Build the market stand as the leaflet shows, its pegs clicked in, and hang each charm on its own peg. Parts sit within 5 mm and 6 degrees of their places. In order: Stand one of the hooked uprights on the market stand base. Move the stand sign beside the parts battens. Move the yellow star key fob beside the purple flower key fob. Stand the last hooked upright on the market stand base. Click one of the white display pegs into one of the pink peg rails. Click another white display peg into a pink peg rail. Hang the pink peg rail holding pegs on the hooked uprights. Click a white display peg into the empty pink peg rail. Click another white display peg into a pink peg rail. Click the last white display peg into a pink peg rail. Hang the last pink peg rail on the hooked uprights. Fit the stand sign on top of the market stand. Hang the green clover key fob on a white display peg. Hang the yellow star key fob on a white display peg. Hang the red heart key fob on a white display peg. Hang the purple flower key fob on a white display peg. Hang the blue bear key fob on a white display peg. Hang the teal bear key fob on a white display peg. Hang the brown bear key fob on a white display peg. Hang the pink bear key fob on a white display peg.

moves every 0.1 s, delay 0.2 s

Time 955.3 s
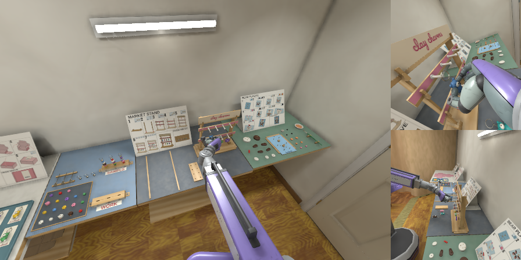C542 R522673422472540587595500531001t517531604i519562605m507533577r492530569l483531561e516649343

R499504506512502506500
R497503510509502505500
R496502512505501503500
R497501511
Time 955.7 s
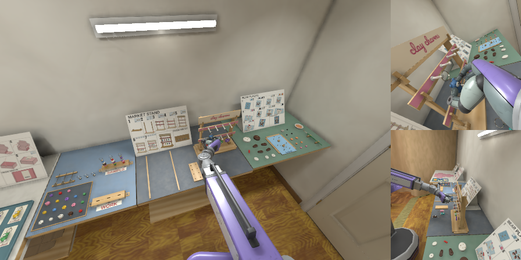C542 R521674424472527592596503528001t517531604i519562605m507533577r492530569l483531561e515653343

R498503509
R499502506
R500502503
hold
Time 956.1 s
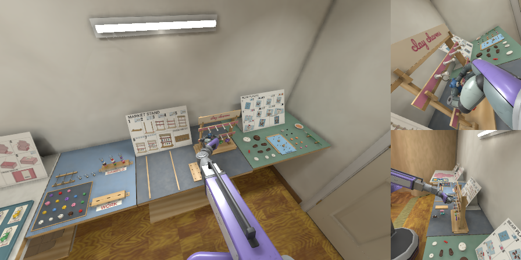C542 R519674429472524593596504528001t517531604i519562605m507533577r492530569l483531561e513656348

R501500500
hold
hold
hold
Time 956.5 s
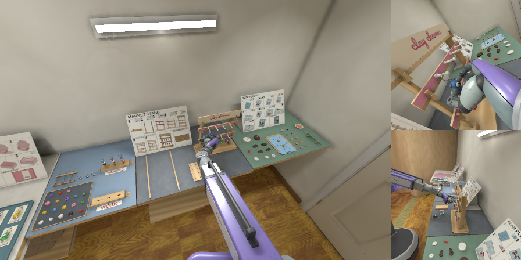C542 R519674430472524593596504528001t517531604i519562605m507533577r492530569l483531561e513656349

hold
Rt500501499i500498499r500500499
Rt501500500i500499500r500501500l500501500
Rt500499500i500501500r499500500l499500500
Rr500499500l500499500
Rt500498500i500502500r500499500l501500500
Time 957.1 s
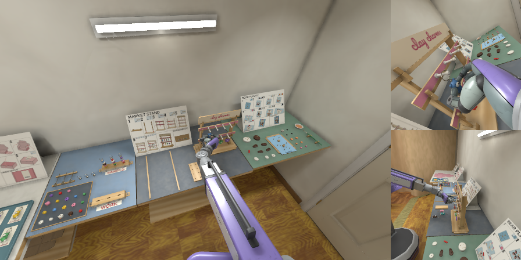C542 R519674430472524593596504528002t518531604i519562605m507533577r492530570l483531561e513656349

Rt500498500l501500500
Rt499495500i499505501l500500501
Rt499492501i499509501m500501505r500501503l500500504
Rt499491502i498511500m500502507r500500504l500500505
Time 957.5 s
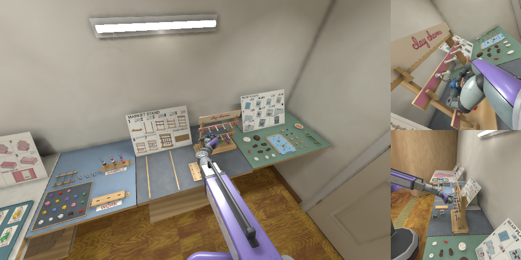C542 R519674430472524593596504528005t518529604i519565605m507533577r492530570l483531561e513656349

Rm499502508r500500505l500500505
Rt500498501r499501503l500500504
Rm500501503r499501503l500501502
Rl500501502
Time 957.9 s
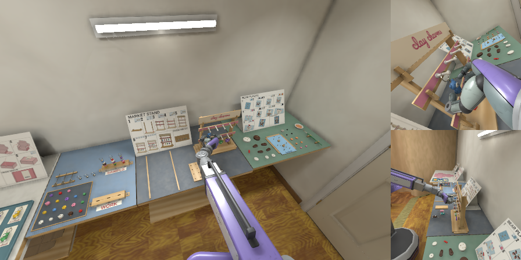C542 R519674430472524593596504528021t516520606i517576605m506535584r492530575l482531566e513656349

R501500498m500501501r500501502l500501502
R502500495l500501502
R503501491l500501502
R506502485499499499500
R510503480498496497500
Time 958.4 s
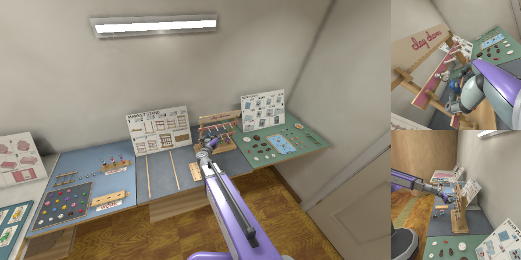C542 R520674428472524593596504528021t517520606i517576605m506536586r491532578l482532570e514656348

R515506480495491493500
R518510486492485488500
R520513491490480483500
R518515494489476478500
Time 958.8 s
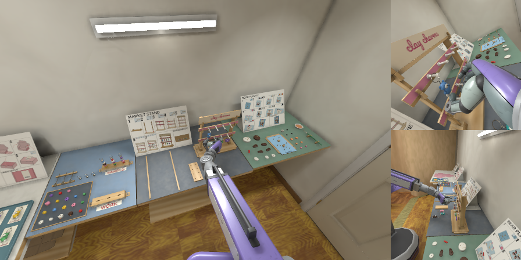C542 R524677422465532588592497538021t517520606i516577605m506536586r491532578l482532570e522656341

R515514494490475476500
R512514494492475475500
R509513493495477476500
R506512492496478476500
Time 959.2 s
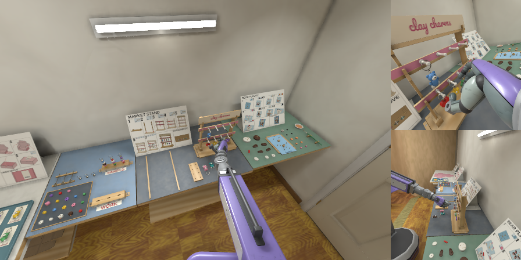C542 R529683420454553571575481564021t517520606i516577605m506536586r491532578l482532570e533655339

R503511491497477475500
R502512491498476474500
R501512491499475473500
R499511490499474472500
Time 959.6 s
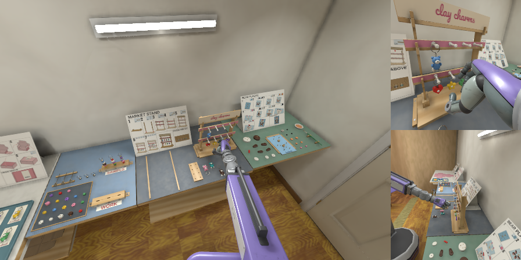C542 R530687417456572553543465583021t517520606i516577605m506536586r491532578l482532570e542654340

R498511490500474472500
R497511490501474473500
R496511491501473474500
R495511491501472474500
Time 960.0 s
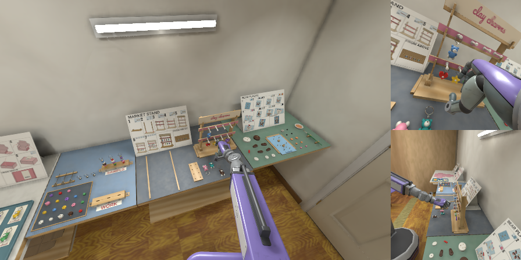C542 R530692413470587540497457590021t517520606i516577605m506536586r491532578l482532570e547653342

R494511492502472475500
R494511492503471476500
R494511494503471477500
R494512495502470478500
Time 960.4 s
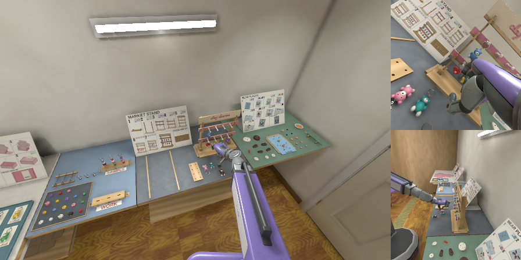C542 R529697409489593535450464579021t517520606i516577605m506536586r491532578l482532570e549652345

R494513496502469479500
R494514497502468480500
R495513499502469483500
R496512500502472487500
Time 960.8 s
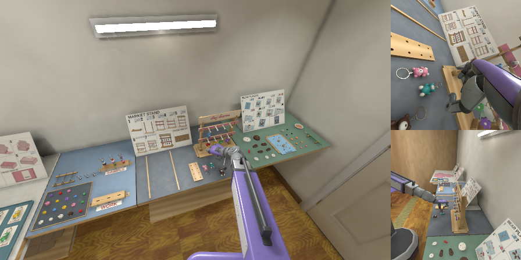C542 R527702408502593537415483550021t517520606i516577605m506536586r491532578l482532570e549651351

R498510501501477491500
R499507501500485494500
R500504500500492497500
R500502499500496499500
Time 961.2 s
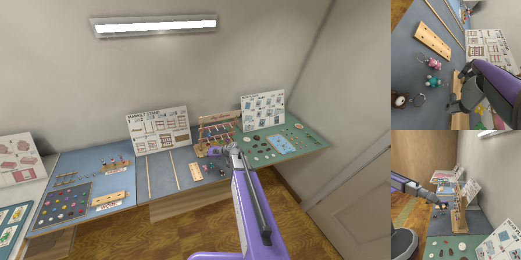C542 R525706408505591540401498516021t517520606i516577605m506536586r491532578l482532570e549652359

hold
hold
hold
hold
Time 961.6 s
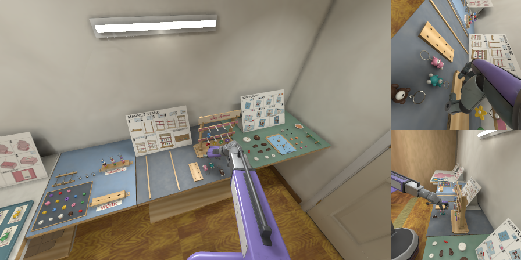C542 R525707408504591541401500511021t517520606i516577605m506536586r491532578l482532570e549652362

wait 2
R500504497
R500508495
R499515491
R499520489500499500500
R499523490
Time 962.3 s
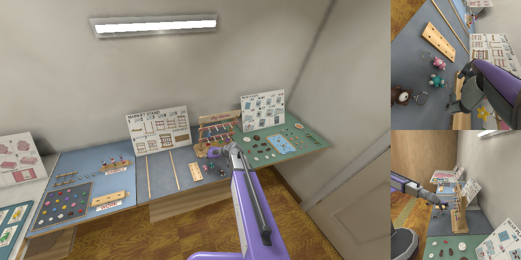C542 R525709407504591540401500511021t517520606i516577605m506536586r491532578l482532570e549653361

R500521494
R500516497
R500510499
R500505499
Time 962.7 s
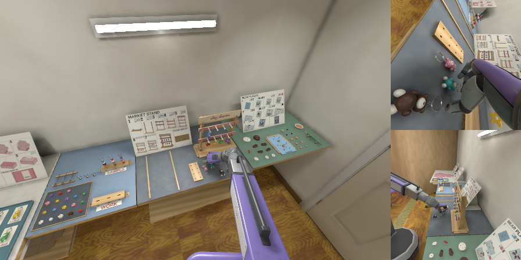C542 R524717404504591540401500510021t517520606i516577605m506536586r491532578l482532570e549660359

hold
hold
hold
Rt500503499i500496500
Rt501504498i501495500
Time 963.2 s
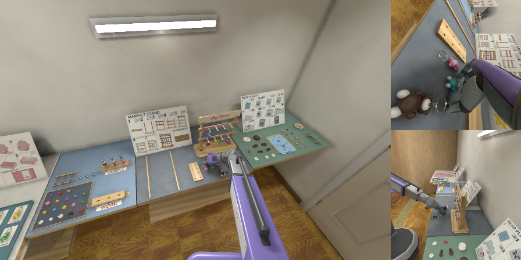C542 R524719404504591540401500510021t517520606i516577605m506536586r491532578l482532570e549662359

Ri501495500
Rt501504499i501495500
Rt500504500i500495500
Ri500495500
